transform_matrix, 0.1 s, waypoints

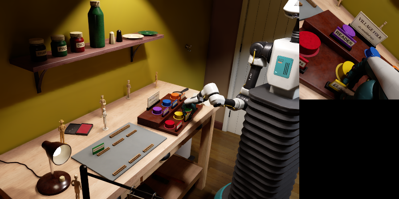R 408 -341 939, 1 -9 -100, 40 -91 9, 16, tips 15 32 125, 24 63 126, 7 63 126, -10 40 66, -22 39 59. Base. Camera 1431 658 1684, -54 -73 -42, -81 58 2
matrix: 0.918 0.397 0.011 0.408 0.396 -0.914 -0.090 -0.341 -0.025 0.087 -0.996 0.939; gripper: 0.016; thumb: 0.015 0.032 0.125; index: 0.024 0.063 0.126; middle: 0.007 0.063 0.126; ring: -0.010 0.040 0.066; little: -0.022 0.039 0.059
base: 0.000 0.000 0.000

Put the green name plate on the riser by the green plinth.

matrix: 0.918 0.397 0.002 0.421 0.396 -0.913 -0.096 -0.345 -0.036 0.089 -0.995 0.981; index: 0.024 0.062 0.126; little: -0.021 0.039 0.059
